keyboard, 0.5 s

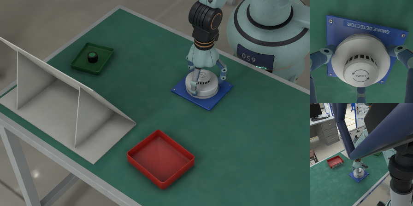R 121 1135 1191, 0 100 0, 54 0 -84, 96, tips 0 -56 146, 48 28 147, -49 28 146. Base. Camera 1172, -2 72 69, 100 3 0

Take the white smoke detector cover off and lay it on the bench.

> d1 r23 s2 x15 middle 1 1 0
